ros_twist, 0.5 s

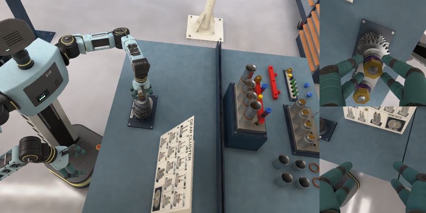R 502 -218 1165, 37 34 -86, 66 -75 -1, 70, tips 19 -43 130, 19 43 131, -19 43 131, -19 -42 131. L 497 255 1071, -1 0 -100, -74 -67 1, 31, tips 18 23 131, 19 -24 131, -19 -24 131, -19 23 131. Base. Camera 930 -373 2113, -25 49 -83, 87 50 3

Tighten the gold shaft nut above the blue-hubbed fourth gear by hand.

right_twist: {linear: {x: 0.000, y: 0.000, z: 0.000}, angular: {x: 0.00, y: 0.00, z: 0.00}}
right_gripper: {position: 0.070}
right_thumb: {thumb_x: 0.000, thumb_y: 0.000, thumb_z: 0.000}
right_index: {index_x: 0.000, index_y: 0.000, index_z: 0.000}
right_middle: {middle_x: 0.000, middle_y: 0.000, middle_z: 0.000}
right_ring: {ring_x: 0.000, ring_y: 0.000, ring_z: 0.000}
left_twist: {linear: {x: 0.000, y: -0.001, z: 0.001}, angular: {x: 0.01, y: -0.01, z: 1.32}}
left_gripper: {position: 0.021}
left_thumb: {thumb_x: 0.000, thumb_y: -0.010, thumb_z: 0.000}
left_index: {index_x: 0.000, index_y: 0.010, index_z: 0.000}
left_middle: {middle_x: 0.000, middle_y: 0.010, middle_z: -0.001}
left_ring: {ring_x: 0.000, ring_y: -0.010, ring_z: 0.000}
cmd_vel: {linear: {x: 0.000, y: 0.000}, angular: {z: 0.000}}
